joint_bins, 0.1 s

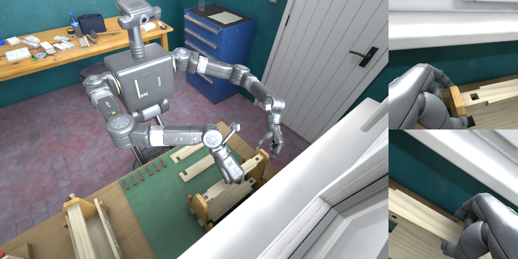R joints 96 5 -91 59 66 -64 62, 650 48 199, 0 14 -99, 100 2 0, 19, tips 15 23 124, 15 70 125, 6 45 63, -10 43 56, -22 42 51. L joints 75 48 -65 72 96 -48 29, 647 233 203, 2 -66 -75, -100 -2 -1, 34, tips 15 -14 124, 16 -83 125, 6 -45 63, -10 -43 56, -22 -42 51. Torso joints 286. Base. Camera 831 -284 880, -52 39 -75, 59 81 1

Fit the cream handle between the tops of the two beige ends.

128 128 128 128 128 128 128 12 128 128 128 128 128 128 128 128 128 128 128 128 128 128 128 128 128 127 129 127 128 129 51 128 128 128 128 128 128 128 128 128 128 128 128 128 128 128 128 128 128 128
